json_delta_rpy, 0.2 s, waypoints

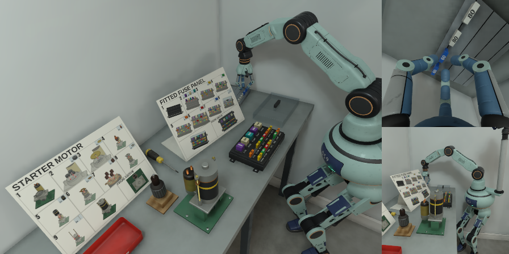R 263 -547 70, -1 1 -100, 79 -61 -1, 25, tips 0 -23 147, 16 10 147, -16 9 146. Base. Camera 687 688 774, -5 -80 -60, -99 14 -10

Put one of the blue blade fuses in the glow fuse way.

{"arm": {"position": {"x": 0.0, "y": -0.1, "z": -4.0}, "rotation": {"roll": -0.3, "pitch": -0.1, "yaw": 0.0}, "index": {"index_x": 0.3, "index_y": -0.2, "index_z": -0.1}, "middle": {"middle_x": -0.2, "middle_y": 0.0, "middle_z": 0.0}}, "base": {"forward": 0.1, "left": 0.1, "turn_left": 0.0}}
